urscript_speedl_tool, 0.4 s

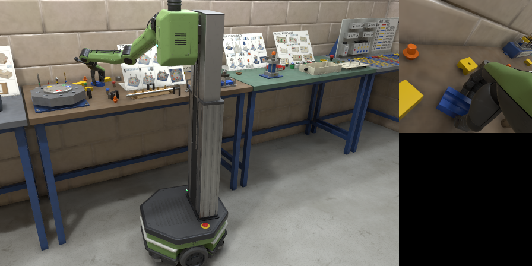R -655 588 2087, -4 100 2, 41 0 91, 38, tips 15 20 125, 24 73 125, 7 73 125, -10 40 66. Base. Camera 1472, 1 41 91, 100 -3 0

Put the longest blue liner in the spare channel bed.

speedl(in_tool([0.000, 0.000, 0.001, 0.00, 0.00, 0.00]), a=5)
rq_move(202)
set_thumb([0.006, 0.056, -0.017])
set_index([-0.002, -0.022, -0.007])
set_middle([-0.002, -0.021, -0.009])
set_ring([0.000, 0.000, -0.008])
set_base([0.000, 0.000, 0.000])
